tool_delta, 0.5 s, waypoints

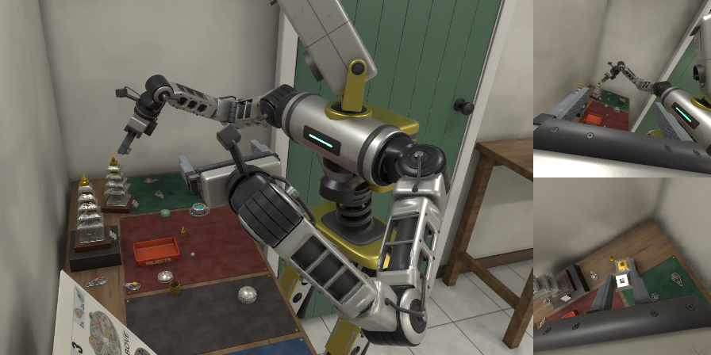R -379 548 1197, -53 85 0, -1 0 100, 29. L -56 309 661, -37 7 93, 92 -12 38, 110. Base. Camera 750, 3 46 89, 100 -6 0

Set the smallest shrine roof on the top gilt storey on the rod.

R524502517500500501491 L500501500 B500500500
